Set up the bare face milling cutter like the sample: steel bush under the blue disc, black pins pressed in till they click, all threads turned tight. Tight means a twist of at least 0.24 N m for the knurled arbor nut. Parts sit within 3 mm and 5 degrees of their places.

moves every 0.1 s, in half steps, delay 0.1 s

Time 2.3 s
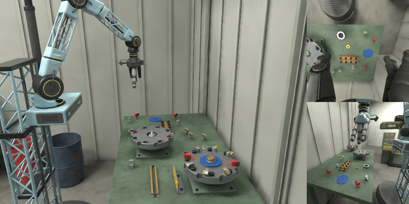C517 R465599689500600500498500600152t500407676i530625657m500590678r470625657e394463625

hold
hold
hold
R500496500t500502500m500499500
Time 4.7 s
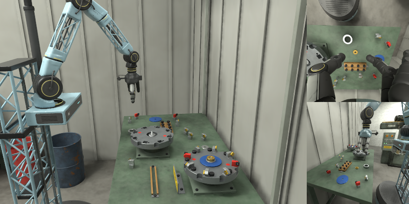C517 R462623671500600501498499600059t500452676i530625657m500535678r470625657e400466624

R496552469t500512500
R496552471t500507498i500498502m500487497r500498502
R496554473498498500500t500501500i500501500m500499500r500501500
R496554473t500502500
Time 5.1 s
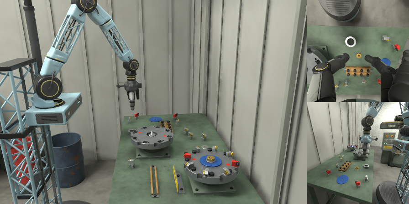C517 R462634664500600500498500600041t500463675i530624657m500527677r470624657e406469625

R496554473m500506501
R498554473t500503500
R497554475
R497548479t500501500
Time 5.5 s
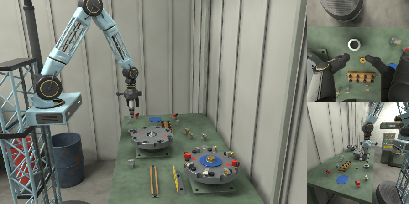C517 R461646659500600500497500600044t500465676i530624657m500532678r470624657e414474628

R498542484
R498536488
R499532492
R499526494e514516516
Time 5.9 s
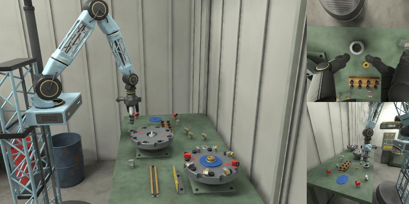C517 R460655656500600500497500600044t500465676i530624657m500532678r470624657e421479630

R500520498
R498516500
R500512498
R500508498
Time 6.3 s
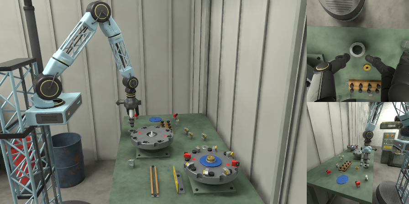C517 R460660655500600500497500600044t500465676i530624657m500532678r470624657e423482633

R500504500
hold
hold
hold
R498508500
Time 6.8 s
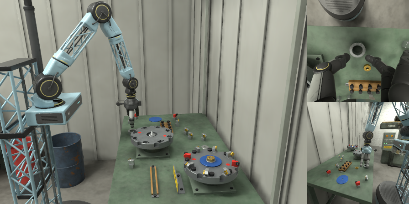C517 R460661655500600500497500600044t500465676i530624657m500532678r470624657e424483633

R496520501
R496528501
R498528502
R500524500
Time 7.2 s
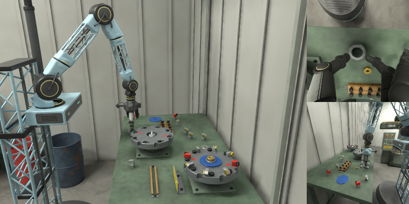C517 R459665655500600500497500600044t500465676i530624657m500532678r470624657e427485635

R500518500
R500512500
hold
R500502500
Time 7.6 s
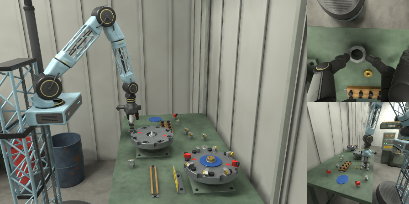C517 R459669655500600500497500600044t500465676i530624657m500532678r470624657e429488637

hold
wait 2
R500502500
R500506500
R500508498
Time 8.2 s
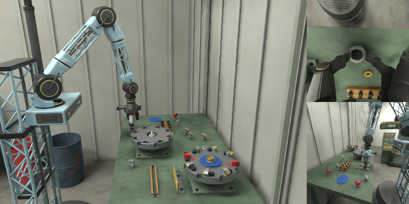C517 R459669656500600500497500600044t500465676i530624657m500532678r470624657e430489637

R500508498
R500508500
R500500500
hold
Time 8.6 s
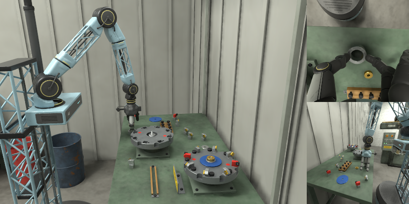C517 R459670655500600500497500600044t500465676i530624657m500532678r470624657e430490638

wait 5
R500502500t500503500m500497500
Rt500505500m500496500
R500502500
Rt500505500m500496500
Rt500504500m500495500
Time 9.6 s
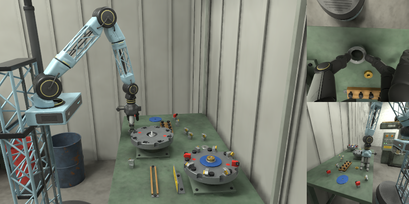C517 R460670655500600500497500600039t500468676i530624657m500531678r470624657e430490638

Rt500499500
Rm500495500
Rm500494500
hold
Rm500494500
Rm500493499
